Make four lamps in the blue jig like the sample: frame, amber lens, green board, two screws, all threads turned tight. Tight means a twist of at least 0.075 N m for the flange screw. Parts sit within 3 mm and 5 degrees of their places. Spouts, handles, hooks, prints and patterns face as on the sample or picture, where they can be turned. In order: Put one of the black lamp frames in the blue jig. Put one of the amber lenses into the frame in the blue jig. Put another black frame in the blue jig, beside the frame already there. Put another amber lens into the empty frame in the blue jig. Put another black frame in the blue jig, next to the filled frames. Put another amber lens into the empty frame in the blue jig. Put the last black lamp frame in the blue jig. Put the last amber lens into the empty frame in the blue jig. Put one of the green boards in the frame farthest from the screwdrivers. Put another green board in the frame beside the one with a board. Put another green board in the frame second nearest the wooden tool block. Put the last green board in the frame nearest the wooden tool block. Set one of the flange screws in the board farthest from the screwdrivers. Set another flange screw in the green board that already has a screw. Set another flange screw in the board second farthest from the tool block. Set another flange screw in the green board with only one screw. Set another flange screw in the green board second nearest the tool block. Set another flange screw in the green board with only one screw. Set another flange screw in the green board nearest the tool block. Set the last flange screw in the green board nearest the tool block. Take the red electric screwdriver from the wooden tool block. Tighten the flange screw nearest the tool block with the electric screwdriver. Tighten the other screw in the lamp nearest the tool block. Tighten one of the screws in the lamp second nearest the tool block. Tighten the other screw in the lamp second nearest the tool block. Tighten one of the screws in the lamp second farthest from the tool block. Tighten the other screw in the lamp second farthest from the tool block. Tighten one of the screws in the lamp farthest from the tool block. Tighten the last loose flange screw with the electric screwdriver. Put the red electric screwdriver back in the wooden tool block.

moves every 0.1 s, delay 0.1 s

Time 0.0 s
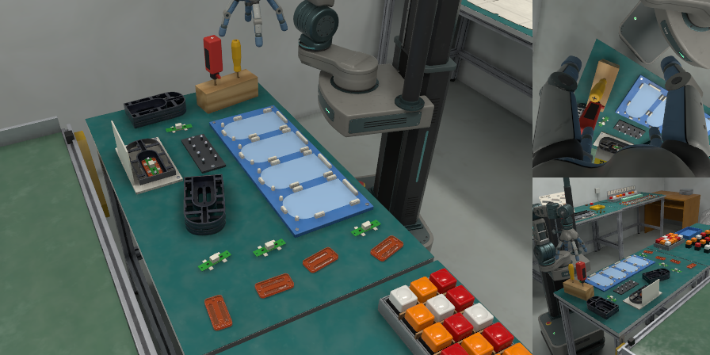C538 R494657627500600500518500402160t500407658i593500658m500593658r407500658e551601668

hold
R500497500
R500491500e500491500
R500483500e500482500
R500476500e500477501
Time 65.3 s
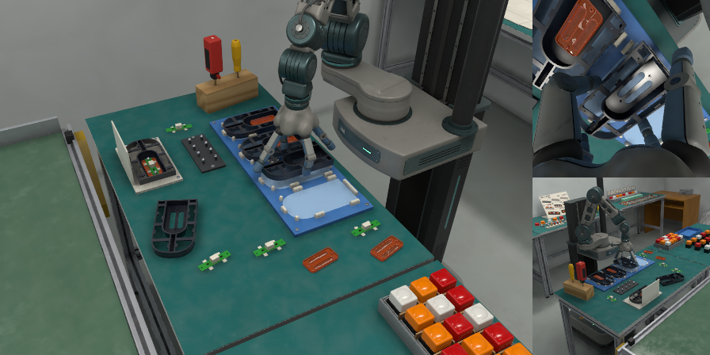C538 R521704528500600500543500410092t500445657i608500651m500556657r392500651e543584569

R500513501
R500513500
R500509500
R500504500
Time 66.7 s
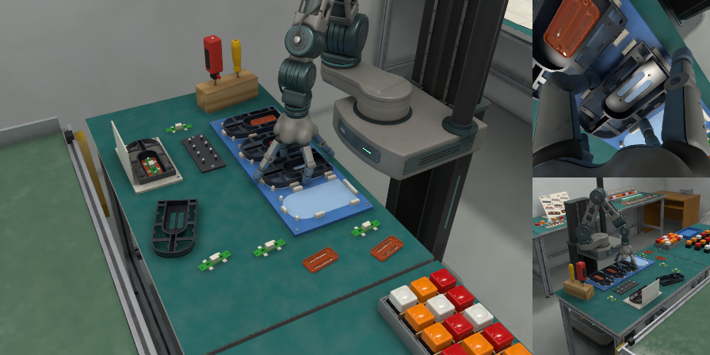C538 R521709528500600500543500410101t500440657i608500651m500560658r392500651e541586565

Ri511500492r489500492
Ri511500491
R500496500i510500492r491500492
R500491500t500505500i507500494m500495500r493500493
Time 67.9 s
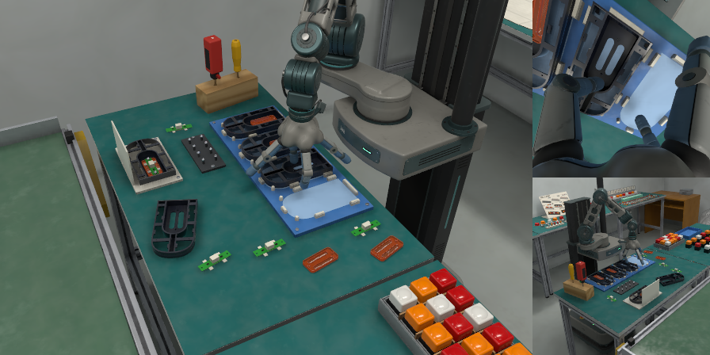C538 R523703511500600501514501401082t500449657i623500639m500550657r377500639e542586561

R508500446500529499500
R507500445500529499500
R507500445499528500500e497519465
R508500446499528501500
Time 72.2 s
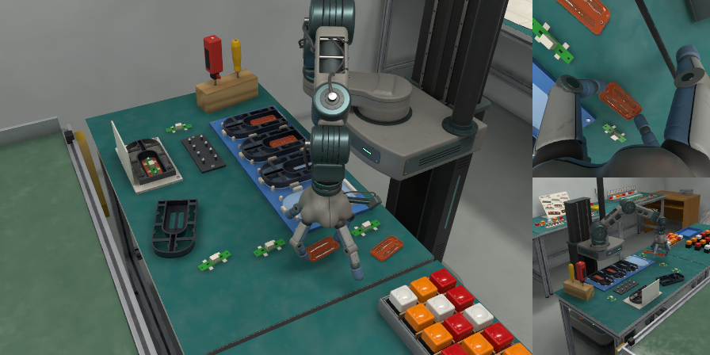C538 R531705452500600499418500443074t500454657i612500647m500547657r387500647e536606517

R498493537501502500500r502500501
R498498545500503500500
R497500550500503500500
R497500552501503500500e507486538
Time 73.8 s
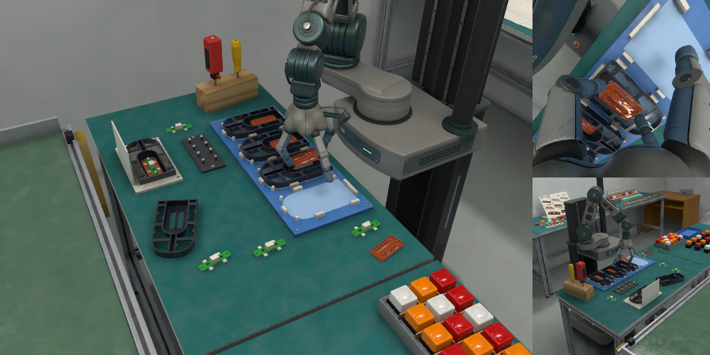C538 R527701528505600508410508457074t500454657i611500648m500547657r389500648e544583569

R499505503
R500503500502500500500
hold
hold
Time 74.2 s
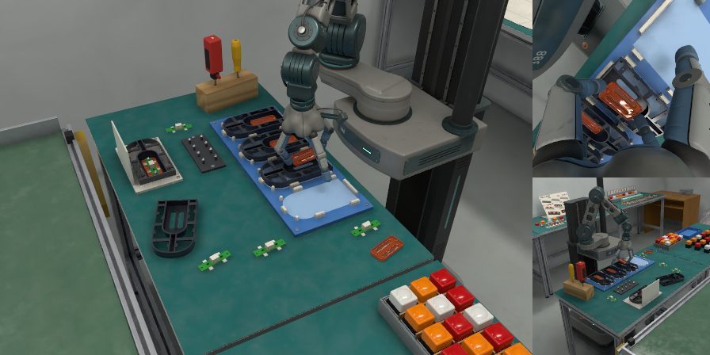C538 R527702531508599513410513458074t500454657i611500648m500547657r389500648e542584566

hold
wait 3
R500503500
R501506500
R501510500499499500500
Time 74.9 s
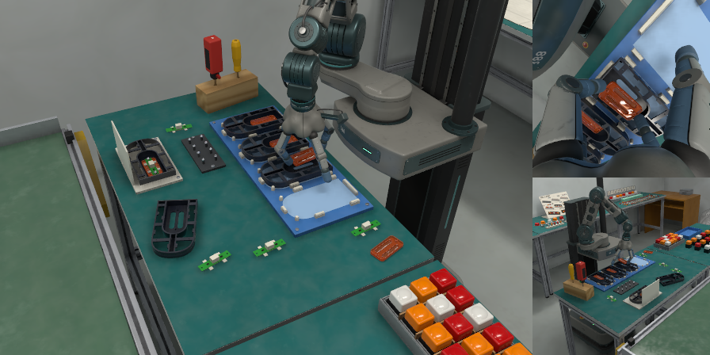C538 R527702531508599514410513458074t500454657i611500648m500547657r389500648e542584566

R501513499
R500511499
R500507500
R500503500
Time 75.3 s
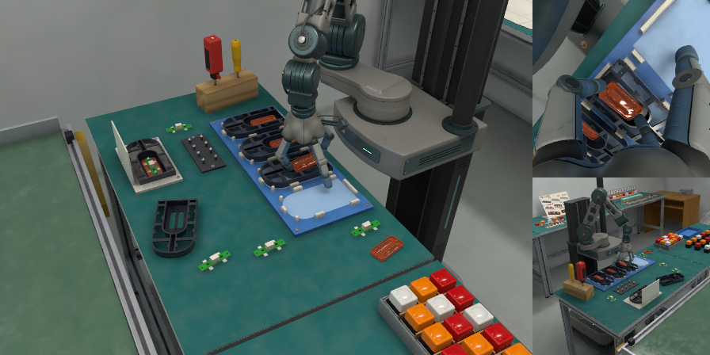C538 R528707531508599513411513457074t500454657i611500648m500547657r389500648e541586563

hold
hold
R500499500m500496500
Rt500501500m500499500
Rt500499500m500501500
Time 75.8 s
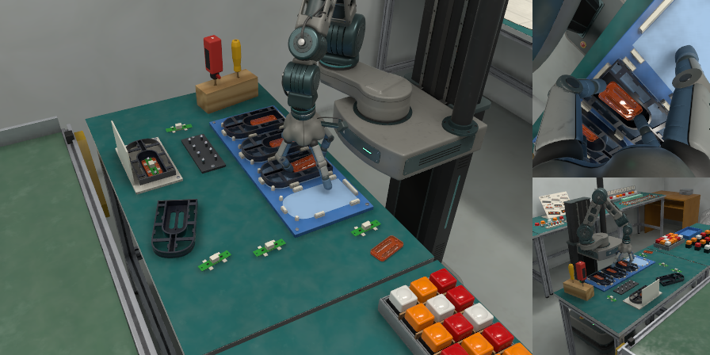C538 R528708531508599513411513457074t500454657i611500648m500547657r389500648e541586562

Rt500497500m500502500
hold
Ri504500497r496500497
Ri507500495r493500495
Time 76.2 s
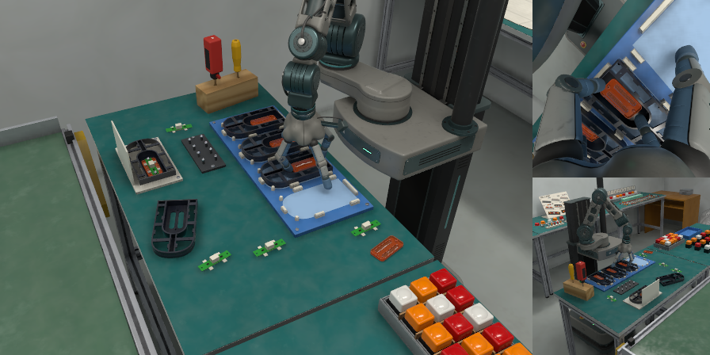C538 R528708531508599513410513457078t500452657i611500648m500548657r389500648e541586562

Rt500499500
hold
Rt500499500
Rt500498500m500502500
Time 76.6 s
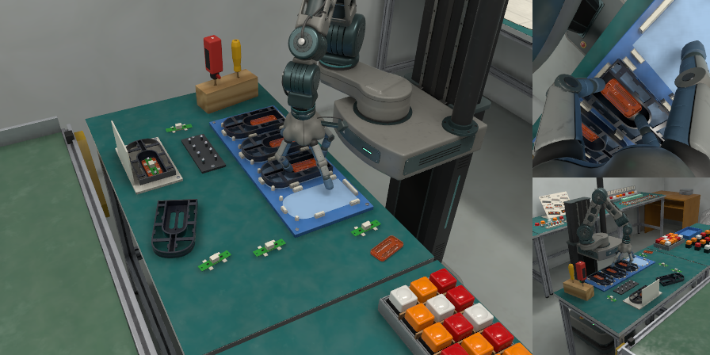C538 R528708531508599513410513457078t500451657i618500643m500548657r382500643e541586562

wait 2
R500495500
R500491500t500493500m500508500
R499486500t500486500i503500497m500515500r497500497
R497484499499501500500i505500496m500513500r495500496
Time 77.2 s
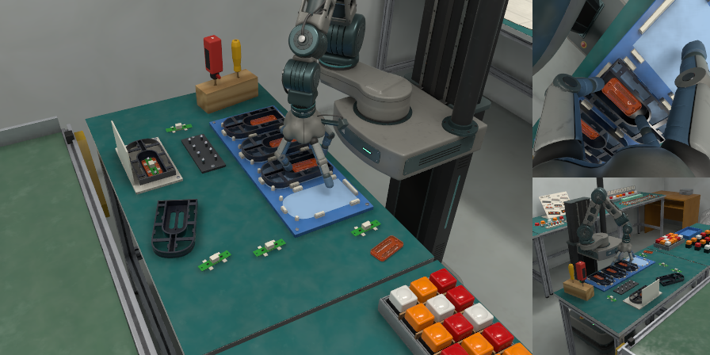C538 R528706531508599513410513457083t500448657i618500643m500551657r382500643e541585564

R491488495497502502500i505500496r495500496
R484495491496503503500t500498500
R473499484494504504500i502500498r498500498
R465500479493505505500
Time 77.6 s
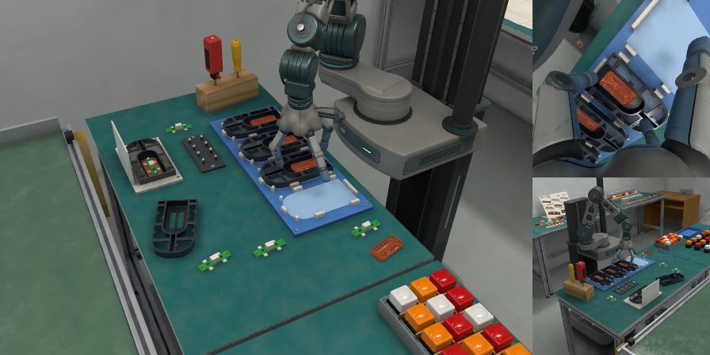C538 R524701529506599509409509459108t500436657i623500639m500563657r377500639e542584567

R458499476494506504500e485507490
R455500474496507503500e481512485
R454500474498508502500
R454500473499508501500
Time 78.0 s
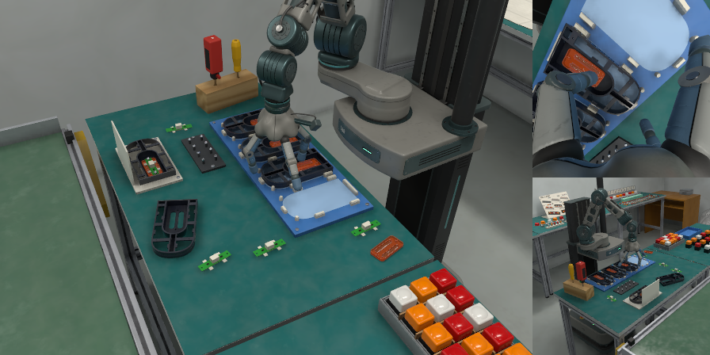C538 R507701519501600501406501467108t500436657i624500638m500563657r376500638e535587563

R454500472499507501500
R454501473499507501500
R455500473500507501500
R455500473500507501500
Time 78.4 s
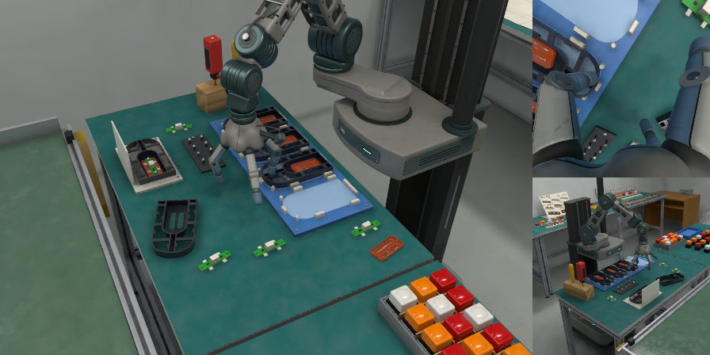C538 R487701507500600500403500478108t500436657i624500638m500563657r376500638e523593553

R458500475500506501500
R463501479500506500500e478520483
R473505484499505500500e482516486
R483509490499503501500e487512488
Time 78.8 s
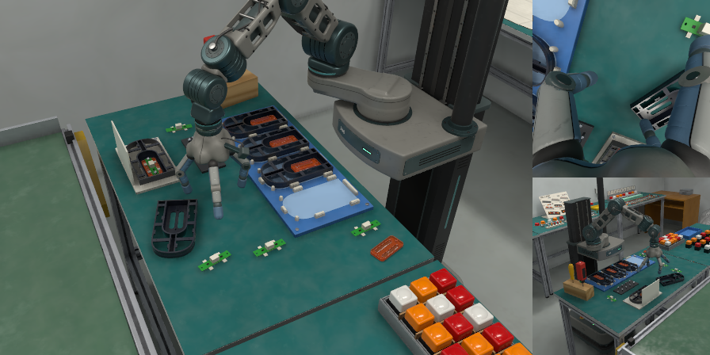C538 R469701497501600501401501487108t500436657i624500638m500563657r376500638e511601543

R491509494e494508494
R497507498
hold
hold
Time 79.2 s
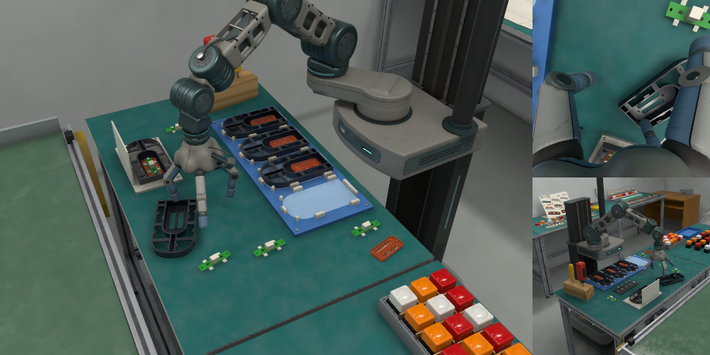C538 R464704494500600500401500490108t500436657i624500638m500563657r376500638e507605540

hold
R500500500
hold
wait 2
R499497499
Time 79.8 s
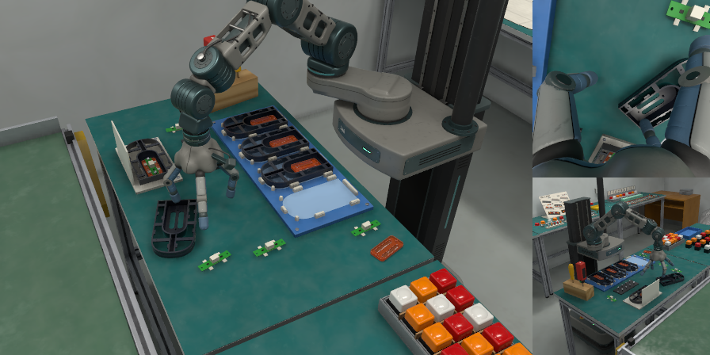C538 R464705494500600500401500490108t500436657i624500638m500563657r376500638e508605540

R497494497
R492495491500501500500
R487497485500502500500
R481499479501502500500
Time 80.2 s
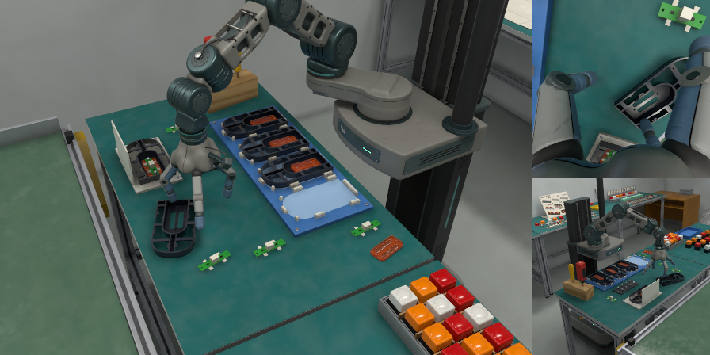C538 R461703491500600500400500491108t500436657i624500638m500563657r376500638e507605539

R476500475500503500500
R476501474500503500500
R478501476500502500500
R484502482500501501500
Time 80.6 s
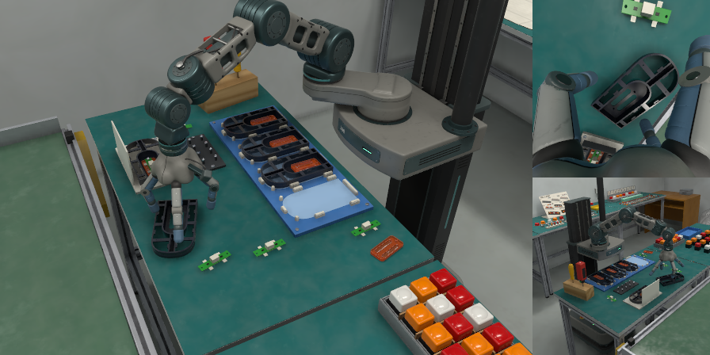C538 R451703481501600500400501495108t500436657i624500638m500563657r376500638e500611530

R490503489500501501500
R495504495
R497504498
hold
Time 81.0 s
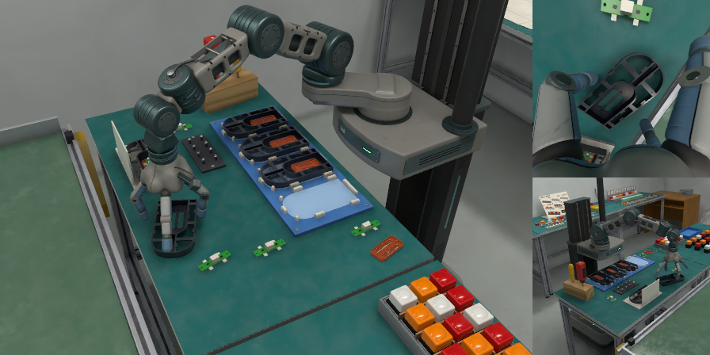C538 R447704477500600500400500496108t500436657i624500638m500563657r376500638e497616524

R500501500
hold
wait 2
R500501501
R500504501
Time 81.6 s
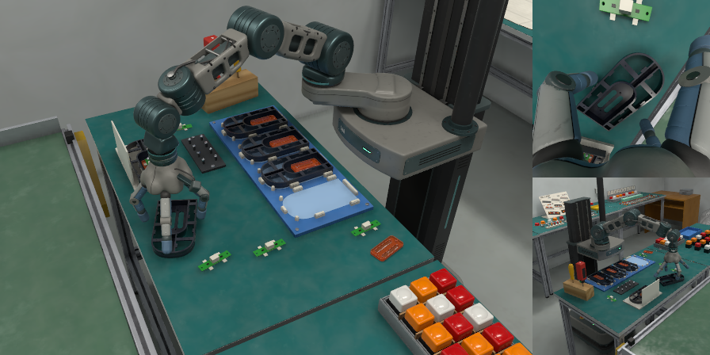C538 R447705477500600500400500496108t500436657i624500638m500563657r376500638e497616524

R501509500500501500500
R501513500
R500515500
R500514500t500505500m500495500
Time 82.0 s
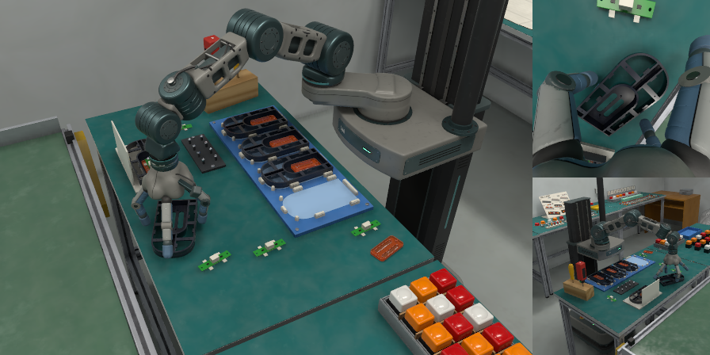C538 R448709477500600500400500497108t500436657i624500638m500563657r376500638e496617523

R500510500
R500505500t500505500m500495500
Rt500505500m500495500
Rt500505500m500495500
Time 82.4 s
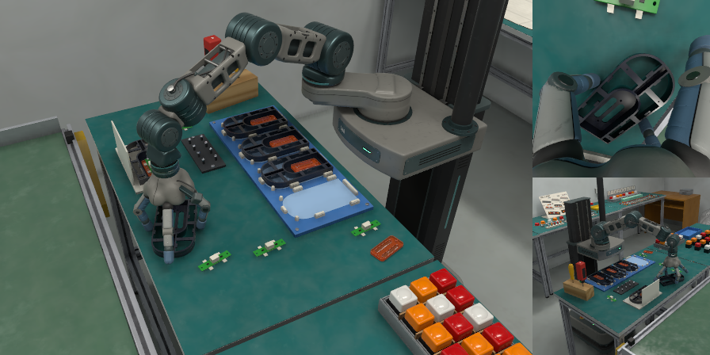C538 R448713477500600500400500497098t500442657i624500638m500559657r376500638e496619523

Rt500501500m500499500
Rt500509499i497500503m500485498r502500501
Rt500519496i494500505m500471494r505500504
Rt500524494i493500506m500463490r507500506
Rt500520496i493500505m500468493r507500505
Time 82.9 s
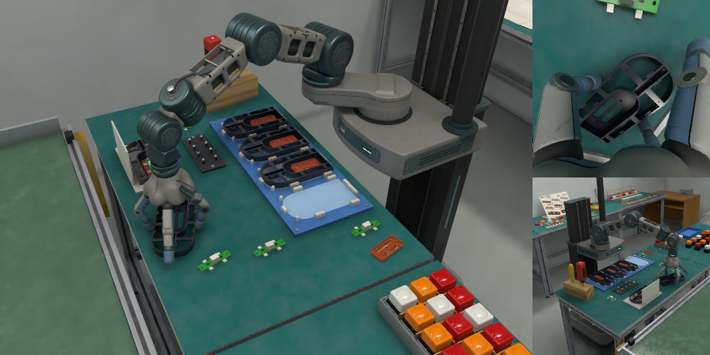C538 R447713477500600500400500497092t500445657i621500641m500556657r379500641e496619523

R500496500i493500505m500469494r507500505
R501491500t500516498i493500505m500472495r507500505e502499503
R503482501500501500500t500515498i493500505m500474495r507500505
R507475502500503500500t500514498i493500505m500476495r507500505
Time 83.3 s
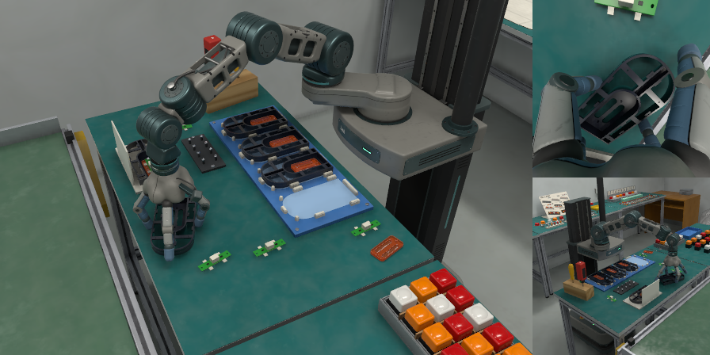C538 R448710477500600500400500497092t500446657i612500647m500557657r387500647e496619523

R517477505500507500500t500514498i493500504m500476496r507500504
R528483508500510500500i493500504m500477496r507500504
R538490511500514500500t500513498i492500504r508500504
R545496512500518499500i493500504
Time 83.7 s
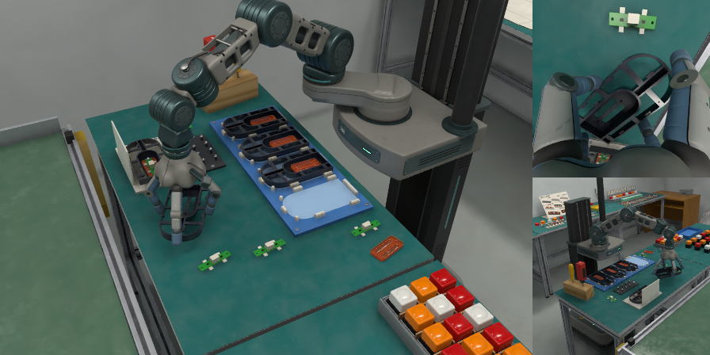C538 R456702479499600500400499509092t500446657i604500652m500557657r395500652e501611528

R550500513500519499500i494500503r506500503
R551500514500519499500e527482518
R551500514500520499500e527484518
R551500514500520499500e527484517
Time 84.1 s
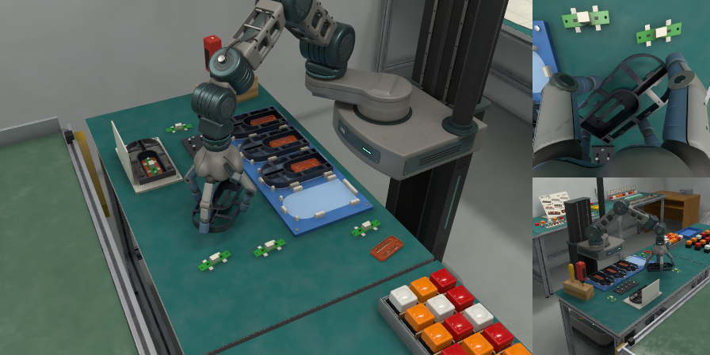C538 R478701485499600500407500536092t500445657i600500654m500557657r400500654e513601535

R551500514500520499500
R551499514500520499500
R550499514500520499500
R550500513501519499500
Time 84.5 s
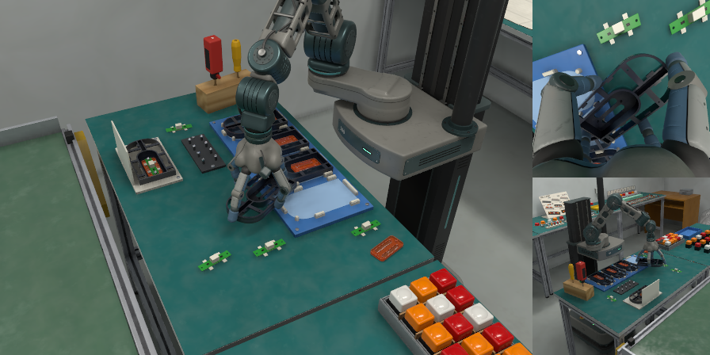C538 R500701491499600499422500563092t500445657i600500654m500557657r400500654e525594542

R550500513501519499500
R550500514500519500500
R547499513500518500500
R541499511500516499500e519496512
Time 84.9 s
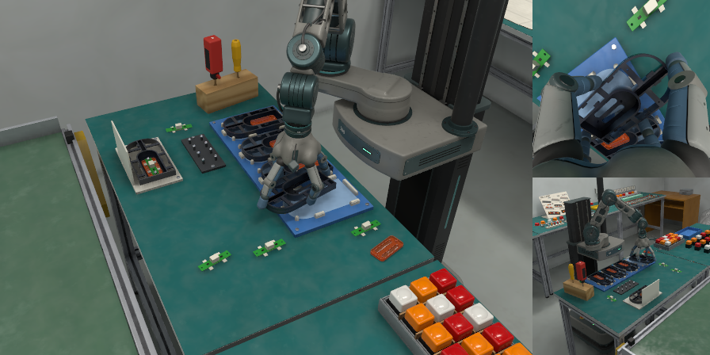C538 R521701496499600500443500582092t500445657i600500654m500557657r400500654e536589548

R530501508500512499500
R520501506500508499500
R510503502501504499500
R503504500
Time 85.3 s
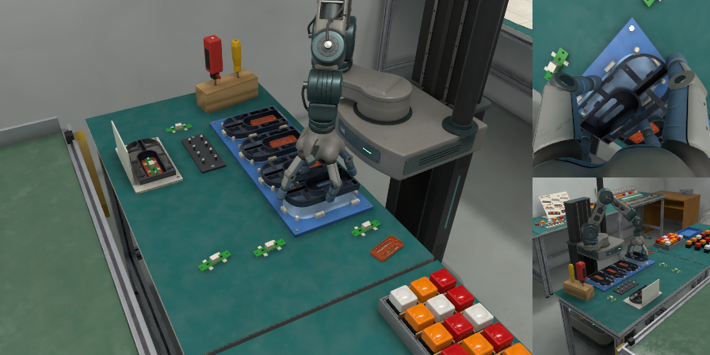C538 R533702499499600499457500590092t500445657i600500654m500557657r400500654e542587552

R500503500
hold
hold
R500500500
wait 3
R500501500
R500503500
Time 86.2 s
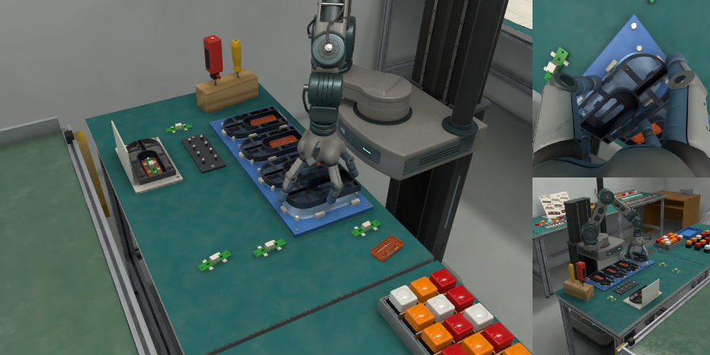C538 R533703499500600500457500590092t500445657i600500654m500557657r400500654e542588551

R501508500
R501512500
R500513500
R500512501
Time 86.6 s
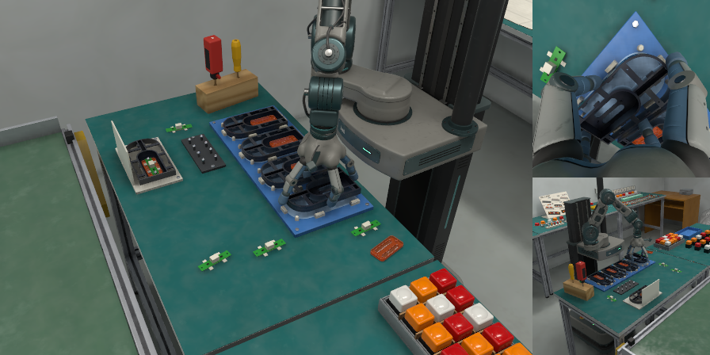C538 R534706499500600500457500590092t500445657i600500654m500557657r400500654e542589548

R500509500499501500500
R500505500
hold
hold
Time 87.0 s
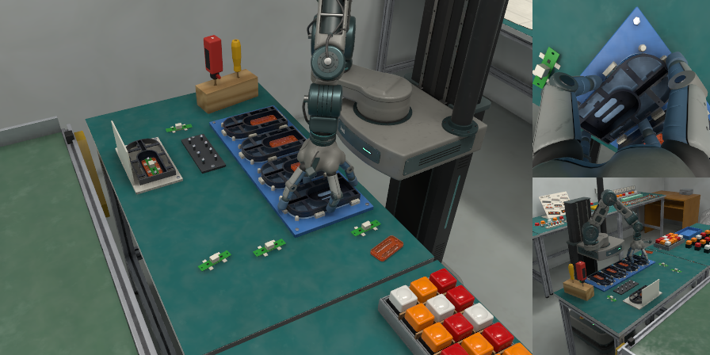C538 R534710499500600500458500591092t500445657i600500654m500557657r400500654e541590546

R500501500t500507500i498500501m500488499r502500501
R500500500t500499500i499500500m500499500r501500500
Rt500498500i499500500m500502500r501500500
R500499500t500496500i499500500m500504500r501500500
Rt500496500i500500501m500504500r500500501
Rt500497500
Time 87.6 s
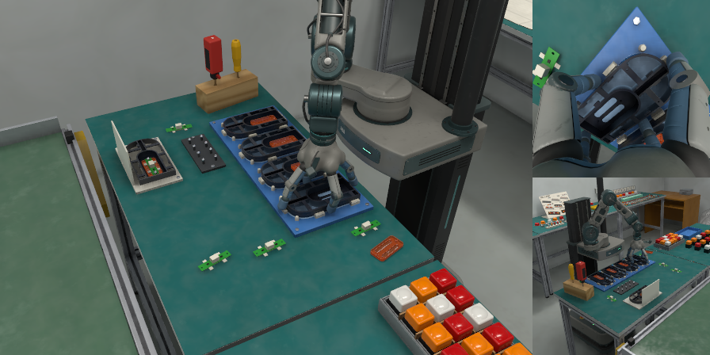C538 R534709499500600500458500591097t500443657i600500654m500559658r400500654e541590547

Rm500501500
Ri500500499
R500499500i502500499r501500500
R500496500i499500500
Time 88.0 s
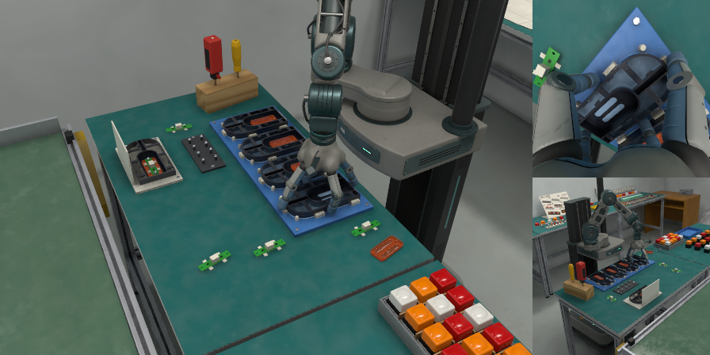C538 R534709499500600500458500591102t500440657i601500654m500561658r399500655e541590547

R500491500t500507501i523500484m500494500r476500483
R500486499t500513501m500488500
R502484497500499500500t500512500m500488500
R506489491500498500500t500512500m500488500
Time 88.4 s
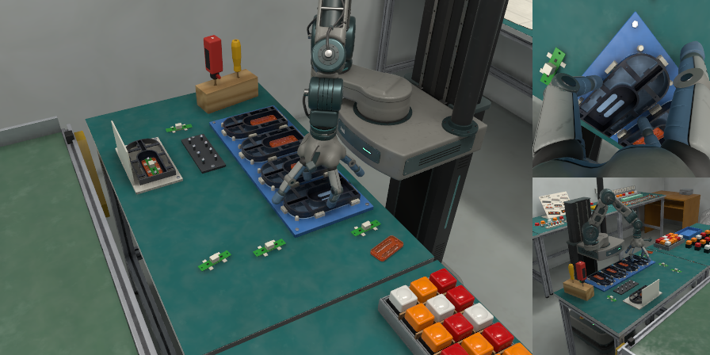C538 R534705499500600500458500591086t500449658i620500642m500554658r380500642e542589549

R511495483500497500500t500513500m500488500
R519499472501495500500t500512500m500488500
R525500464501494500500m500487500
R530501459500493500500t500506500m500493500
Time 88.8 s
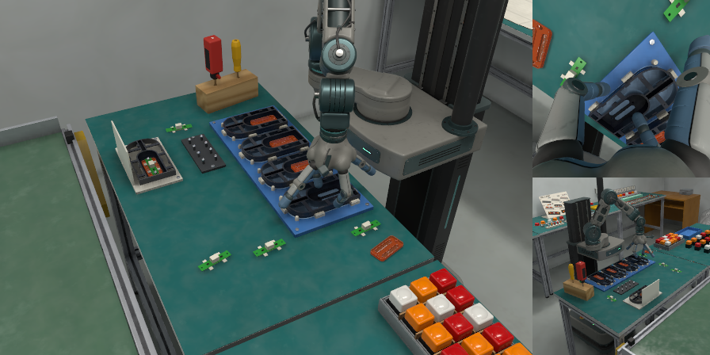C538 R540703490500600500452500588058t500464658i624500638m500541658r376500638e543589545

R533500459499492500500m500494500
R536500460499492500500t500503499m500496499e512513470
R538500461500493500500t500507498i496500503m500489497r504500504e514515470
R538500464500493500500t500500499i500500499m500498500r500500501
